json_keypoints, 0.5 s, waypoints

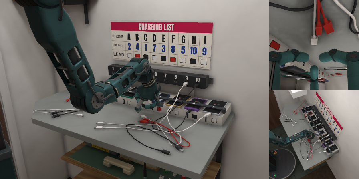R 515 163 48, 4 50 -87, -82 51 25, 26, tips 0 -21 136, 18 11 136, -18 10 136. Base. Camera -127 -645 491, 57 76 -33, 79 -61 -3
{"arm": {"points": [509.7, 103.5, 151.8, 533.5, 151.4, 42.0, 496.0, 174.7, 53.5], "thumb": [0.0, -21.5, 136.4], "index": [18.3, 10.6, 136.3], "middle": [-18.0, 10.4, 136.4]}, "base": [0.0, 0.0, 0.000]}

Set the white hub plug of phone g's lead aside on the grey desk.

{"arm": {"points": [509.7, 109.1, 113.8, 534.3, 156.8, 3.9, 496.2, 180.5, 15.5], "thumb": [0.0, -21.5, 136.0], "index": [18.6, 10.6, 136.2], "middle": [-18.2, 10.4, 136.4]}}
